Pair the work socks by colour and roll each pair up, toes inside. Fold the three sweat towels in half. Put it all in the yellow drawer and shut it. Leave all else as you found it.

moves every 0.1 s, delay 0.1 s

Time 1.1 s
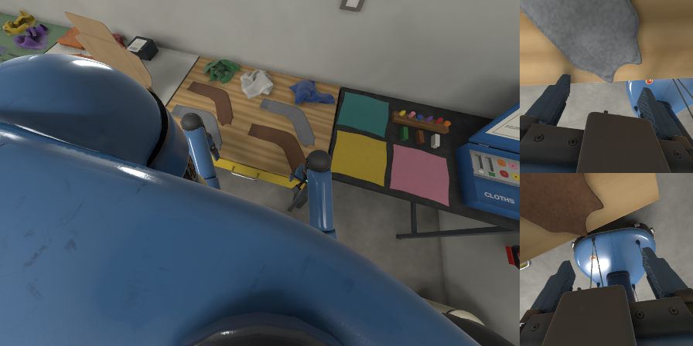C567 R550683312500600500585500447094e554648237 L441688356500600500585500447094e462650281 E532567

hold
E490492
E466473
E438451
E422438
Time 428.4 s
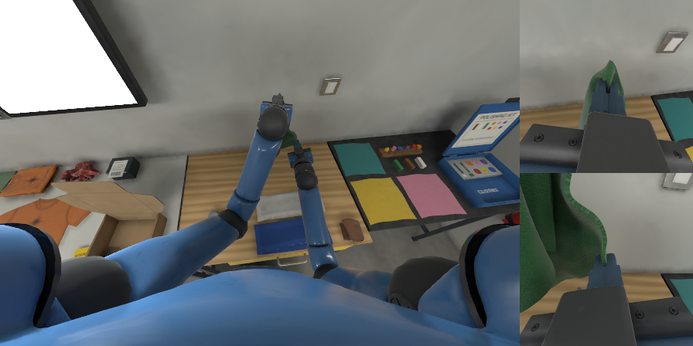C556 R545644390498517599594468508003e555653255 L519596390515538591599502483004e481633293 E500556

R499490495495494486500 L479504496497504501500
R499490495495494486500 L480504496497504501500
R499491495495494486500 L481505496496505502500
R499490495495494486500 L481506495496505502500
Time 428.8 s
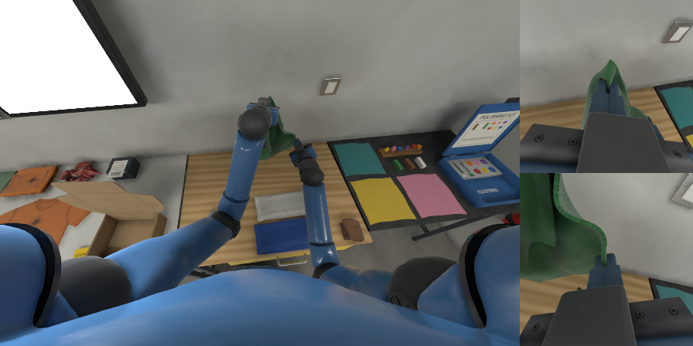C556 R545640388493526596585450519003e556653256 L510598388520543588597503477004e475635293 E500556

R498490495494494486500 L481506495496505502500
R496489495494494486500 L481506495496506502500
R495489495495494487500 L482507495495506502500
R495489495495494487500 L482507495495505501500
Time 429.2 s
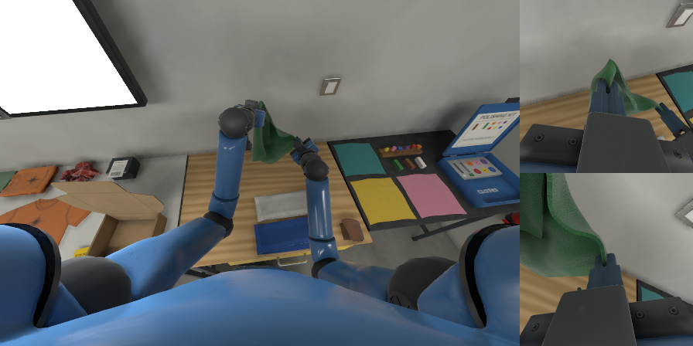C556 R543636385491536593570436532003e555652260 L501601386526549583595504468004e469637294 E500556

R495488496495494486500 L482508495496505501500
R494488495494495486500 L482508495496506502500
R494487495494495487500 L482507495495506502500
R494488495495494487500 L483508495495506502500
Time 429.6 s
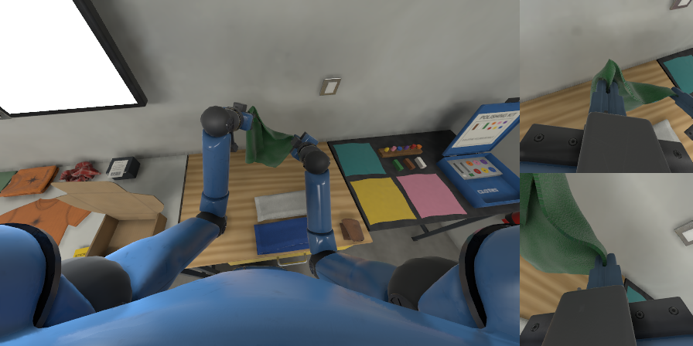C556 R541631383492546589552426543003e554651266 L493604384531555577592504460004e463638295 E500556

R494487495495494486500 L483509495495506502500
R493486495495494486500 L483509494494507502500
R491486494494494487500 L484508494494508502500
R491486494494494487500 L484509495494507502500
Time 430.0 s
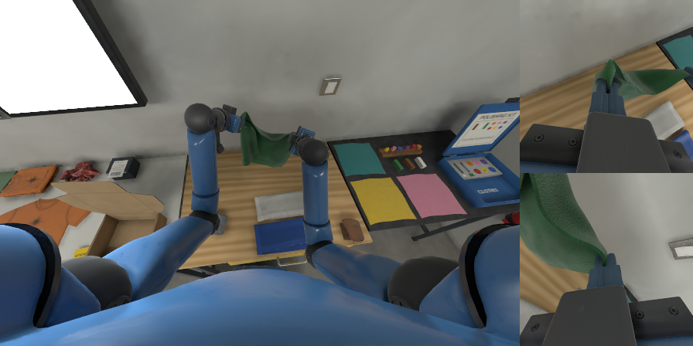C556 R538625381494554584532421553003e552649274 L486608382537562569587503451004e458638296 E500556

R490485495495494486500 L484510495494507502500
R490485495495494486500 L484510494494507502500
R489485494495494487500 L485510494495507503500
R491488495496496490500 L488508495496506502500
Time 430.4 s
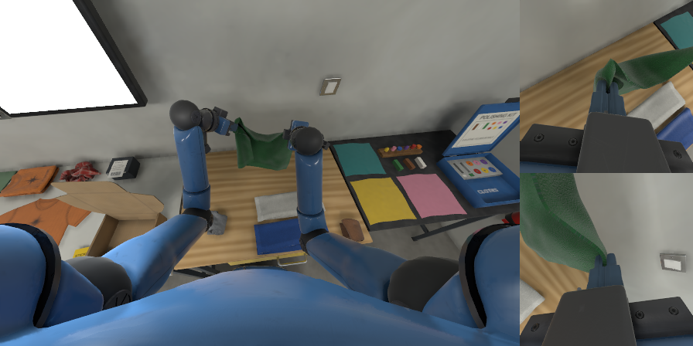C556 R533617378499562578507422562003e546644284 L478613379542570558580501440004e451637298 E500556

R494491497497497493500 L492505497497504501500
R497495499498498496500 L497503498
hold
hold
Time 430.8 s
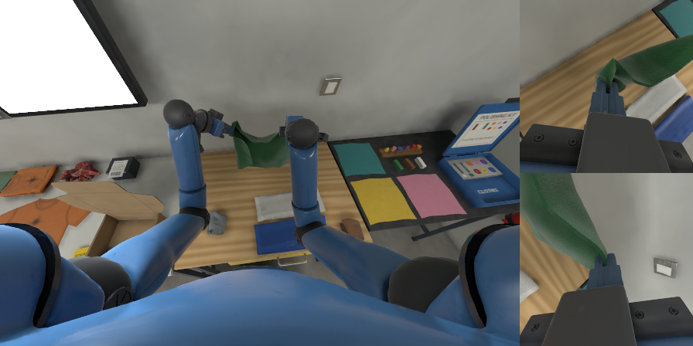C556 R531615378501565576500424565003e544642288 L476615378543572554578500438004e450637298 E500556

hold
R500500499
hold
hold
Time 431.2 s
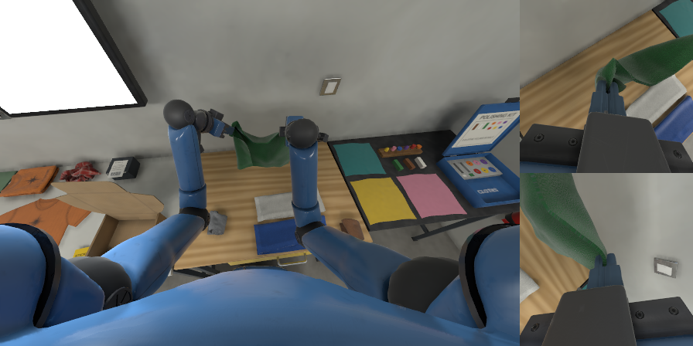C556 R531615378501565576501424565003e544642288 L476615378543572554578500438004e450637298 E500556

hold
hold
hold
hold
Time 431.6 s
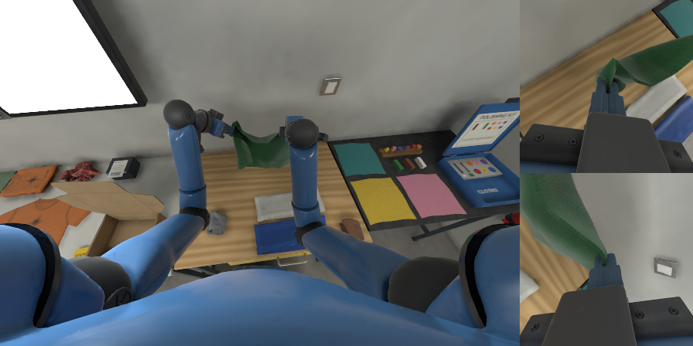C556 R531615378501565576501424565003e544642288 L476615378543572554578500438004e450637298 E500556

hold
hold
hold
hold
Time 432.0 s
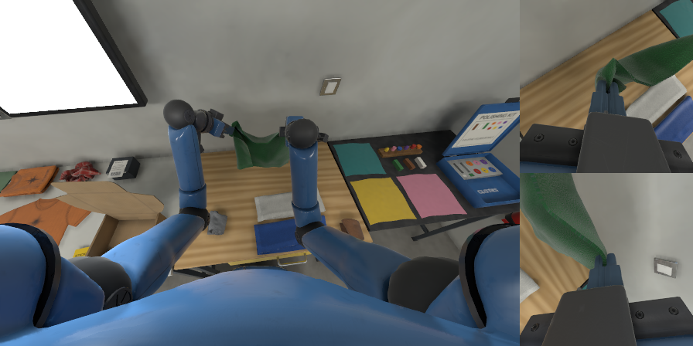C556 R531615378501565576501424565003e544642288 L476615378543572554578500438004e450637298 E500556

hold
hold
hold
hold
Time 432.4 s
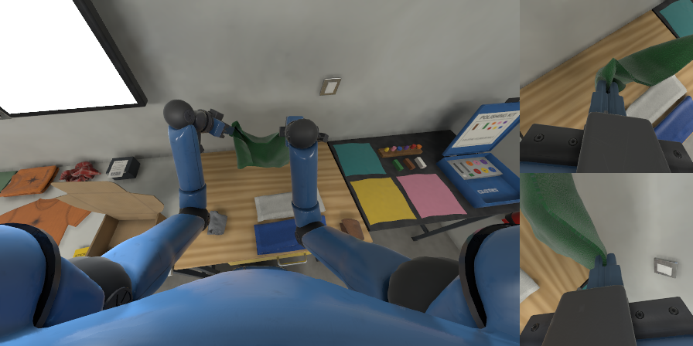C556 R531615378501565576501424565003e544642288 L476615378543572554578500438004e450637298 E500556

hold
hold
hold
hold
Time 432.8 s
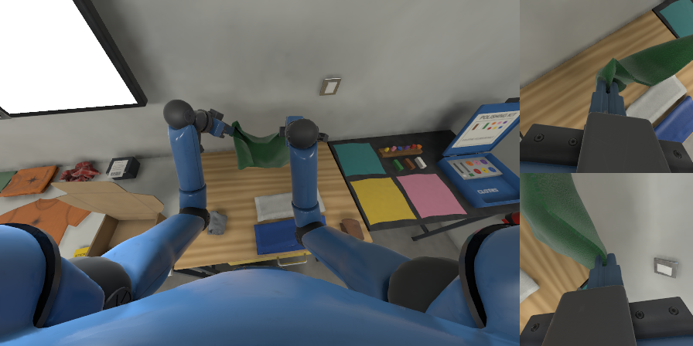C556 R531615378501565576501424565003e544642288 L476615378543572554578500438004e450637298 E500556

hold
hold
hold
hold
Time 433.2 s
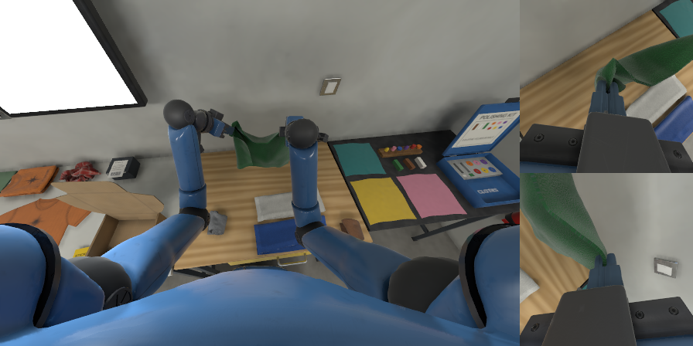C556 R531615378501565576501424565003e544642288 L476615378543572554578500438004e450637298 E500556

hold
hold
hold
hold
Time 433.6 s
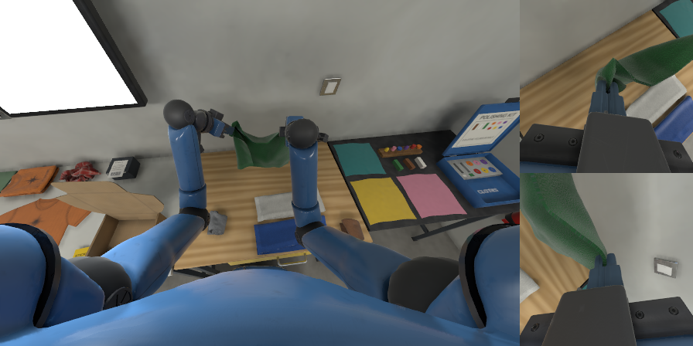C556 R531615378501565576501424565003e544642288 L476615378543572554578500438004e450637298 E500556

hold
hold
hold
hold
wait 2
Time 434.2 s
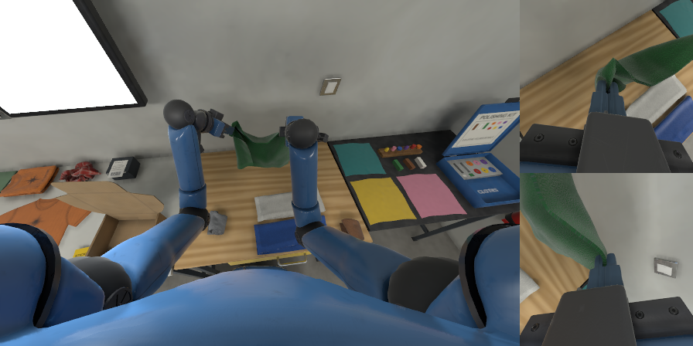C556 R531615378501565576501424565003e544642288 L476615378543572554578500438004e450637298 E500556

hold
hold
R499501500 L498501499498499498500
R498503500500499500500 L497503498496497495500
